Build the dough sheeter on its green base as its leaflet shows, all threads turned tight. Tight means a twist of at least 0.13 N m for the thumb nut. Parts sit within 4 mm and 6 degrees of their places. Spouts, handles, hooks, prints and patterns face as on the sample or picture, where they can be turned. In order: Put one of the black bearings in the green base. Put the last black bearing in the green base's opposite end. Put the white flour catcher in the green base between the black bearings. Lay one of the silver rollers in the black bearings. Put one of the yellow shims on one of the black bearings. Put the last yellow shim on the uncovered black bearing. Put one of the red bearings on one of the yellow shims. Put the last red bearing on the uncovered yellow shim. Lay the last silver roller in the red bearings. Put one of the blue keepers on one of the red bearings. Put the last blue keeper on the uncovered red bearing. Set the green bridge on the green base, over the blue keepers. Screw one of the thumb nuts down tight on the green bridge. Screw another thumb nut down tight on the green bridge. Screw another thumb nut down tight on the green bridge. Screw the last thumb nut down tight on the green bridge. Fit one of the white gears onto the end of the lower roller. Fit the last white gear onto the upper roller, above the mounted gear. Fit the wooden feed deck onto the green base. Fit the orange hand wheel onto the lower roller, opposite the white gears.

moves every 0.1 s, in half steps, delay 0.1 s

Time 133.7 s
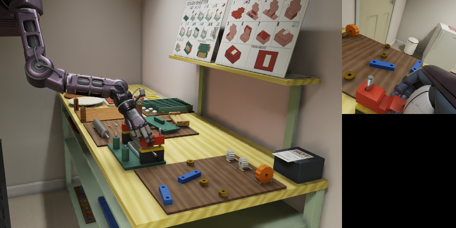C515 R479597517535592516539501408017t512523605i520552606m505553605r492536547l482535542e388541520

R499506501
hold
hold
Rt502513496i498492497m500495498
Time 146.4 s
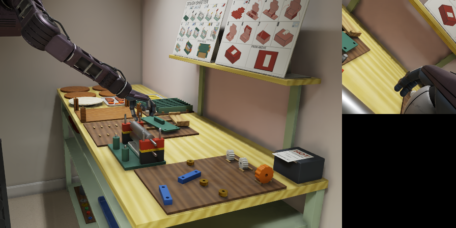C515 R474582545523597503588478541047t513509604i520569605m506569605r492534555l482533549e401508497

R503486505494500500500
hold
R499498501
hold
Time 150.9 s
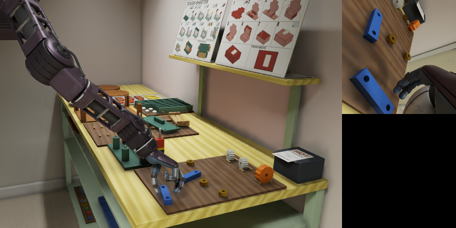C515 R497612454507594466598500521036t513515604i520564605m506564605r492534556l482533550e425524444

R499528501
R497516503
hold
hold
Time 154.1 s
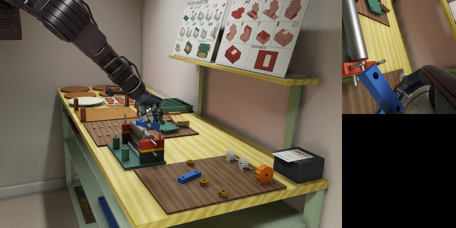C515 R484577502528594480559500581018t513523604i520553606m505553605r491535547l482534543e438498438

R471498605501454501500
R471500605500454500500
R471500605500454500500
R471502602500454500500
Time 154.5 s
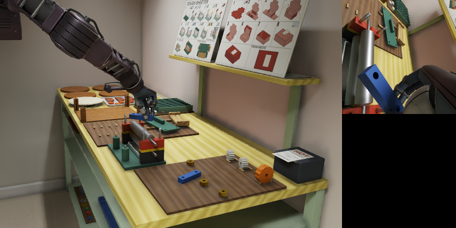C515 R478577524533594490529500596018t513523604i520553606m505553605r491535547l482535543e440508446

R471504602501454501500
R472508601501454501500
R472510601501454499500
R471512602501456499500
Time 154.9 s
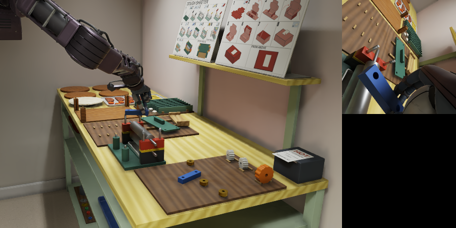C515 R473578546534594501496500600018t513523604i520553606m505553605r491535547l482535543e445516459

R472512598500456500500
R475512592500458500500
R479508575500466500500
R483506552500478500500
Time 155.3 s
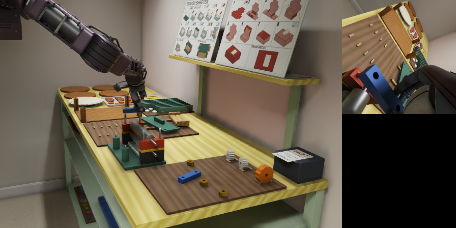C515 R468581566532594512466500594018t513523604i520553606m505553605r491535547l482535543e449521476

R490502526500488500500
R495500509t502512497i499494498m500494498r500501499l500501500
hold
Rt501513497
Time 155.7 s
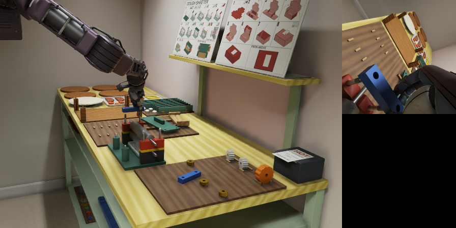C515 R466582571531594514459500591018t513522605i520553606m505553605r491536547l482535543e449522483

hold
hold
hold
R496498499
hold
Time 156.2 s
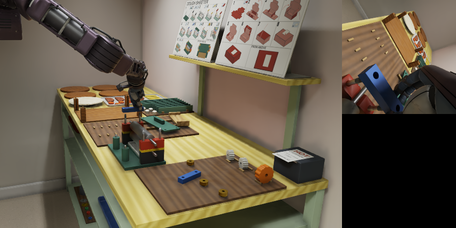C515 R466582571531594514459500591018t513522605i520553606m505553605r491536547l482535543e449522483

hold
hold
R497502500500498500500
R497504500500496500500
R497506503500494500500
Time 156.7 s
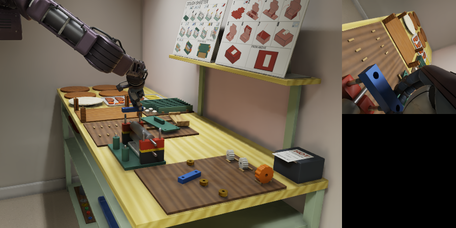C515 R466582571531594514458500591018t513522605i520553606m505553605r491536547l482535543e449522483

R497508503499494499500
R496508502
R496508502
R497508500
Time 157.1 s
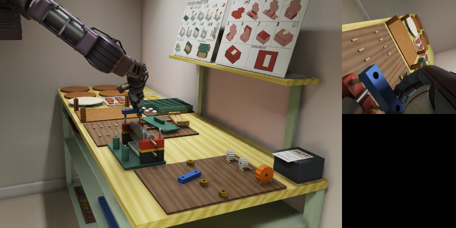C515 R466584571531594515455501589018t513522605i520553606m505553605r491536547l482535543e449522484

R497508500
R497506500
hold
hold
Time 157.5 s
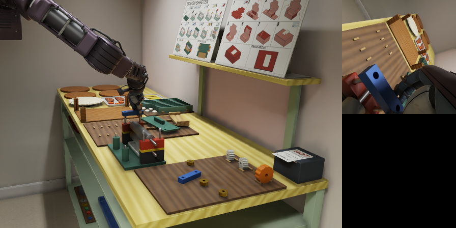C515 R466586571530594515455501589018t513522605i520553606m505553605r491536547l482535543e449523485

hold
R497512500499500501500
R497526500
R497532500
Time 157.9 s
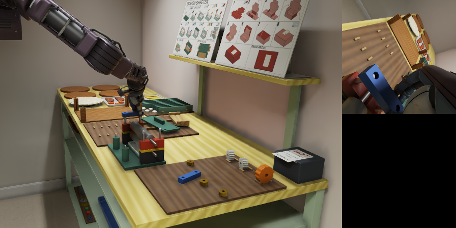C515 R466588571530594514455501589018t513522605i520553606m505553605r491536547l482535543e449523485

R497530500
R497524500
R497516500
hold
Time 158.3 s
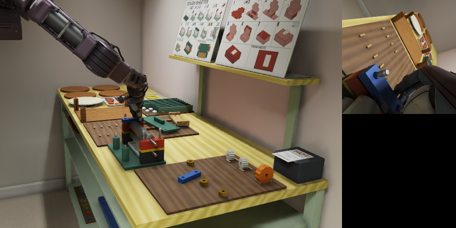C515 R466594571530594514455501589018t513522605i520553606m505553606r491536547l482535543e447526487

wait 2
R499500501t500507498i499497499m500497498
Rt499500500i500499500m500499500
Rt500498500i500502500m500502500
Rt500496500i500504500m500504500
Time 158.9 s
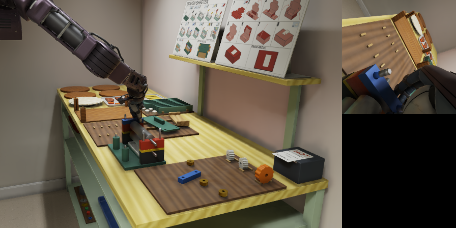C515 R466594571530594514455501589020t513521605i520554606m506553606r491536547l482535543e447526488

Rt500491500i500511500m500512500r500500501l500500501
Rt500493500i500509500m500510500r500497503l500498504
Rt500497500m500506500r500498505l500499503
Rr500499503l501498504
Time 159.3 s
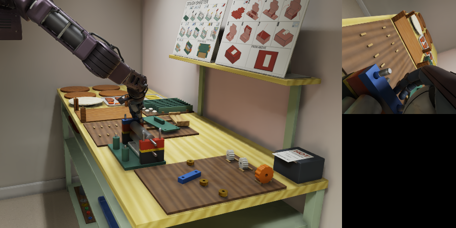C515 R466594571530594514455501589037t513514605i520563606m506564606r491534549l481534545e447526488

Rr500500502l500500503
Rr500501503l500500501
R497490500l500500501
R497474500r500500503l501500501
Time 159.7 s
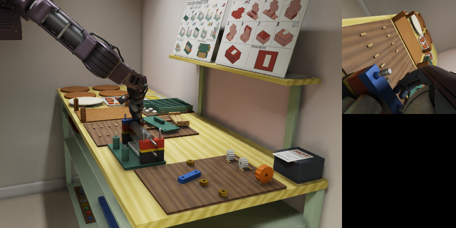C515 R466594571530594514455501589037t513514605i520564606m506564605r492534553l481534548e447526488

R501456493501506501500
R507442480507520504500l500500501
R519446461512536508500
R528464442515552510500
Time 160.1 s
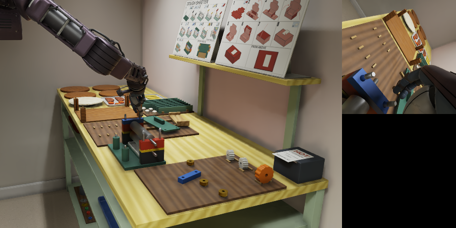C515 R467585569529594514464497593037t513514605i520564606m506564605r492534555l482534549e448523482

R532480430518560513500
R532486430521562513500
R532488430521564513500
R532490430518566513500
